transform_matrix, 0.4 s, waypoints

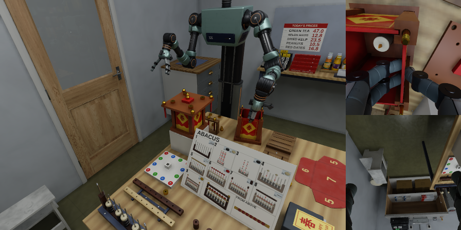R 541 -239 378, 56 0 -83, 0 100 0, 126, tips 0 -75 146, 12 74 147, -12 74 147. L 482 408 158, 0 -19 -98, 96 29 -6, 0, tips 0 8 144, 12 -7 146, -12 -7 146. Base. Camera 1465 702 795, -63 -58 -52, -64 76 -8
right matrix: -0.826 0.002 0.564 0.541 0.001 1.000 -0.002 -0.239 -0.564 -0.001 -0.826 0.378; gripper: 0.126; thumb: 0.000 -0.075 0.146; index: 0.012 0.074 0.147; middle: -0.012 0.074 0.147
left matrix: -0.295 0.955 -0.003 0.482 0.939 0.290 -0.187 0.408 -0.178 -0.058 -0.982 0.158; gripper: 0.000; thumb: 0.000 0.008 0.144; index: 0.012 -0.007 0.146; middle: -0.012 -0.007 0.146
base: 0.000 0.000 0.000

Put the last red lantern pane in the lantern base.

right matrix: -0.825 0.001 0.565 0.541 0.000 1.000 -0.003 -0.239 -0.565 -0.003 -0.825 0.378
left matrix: -0.296 0.955 -0.004 0.482 0.938 0.290 -0.188 0.409 -0.178 -0.059 -0.982 0.158; gripper: 0.008; thumb: 0.000 0.013 0.145; index: 0.012 -0.012 0.146; middle: -0.012 -0.012 0.146
